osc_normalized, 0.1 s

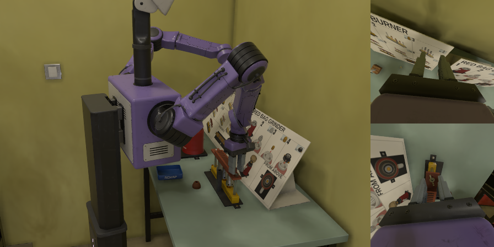R 360 -157 149, 0 0 -100, -99 -14 0, 30. L 618 250 320, 47 1 -88, 1 -100 0, 34. Base. Camera -335 -1213 814, 39 85 -36, 91 -41 1

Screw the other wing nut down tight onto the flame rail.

[0.000, 0.000, 0.000, -0.003, -0.003, 0.273, 0.36, 0.000, 0.000, 0.000, 0.000, 0.000, 0.000, 0.28, 0.000, 0.000, 0.000]
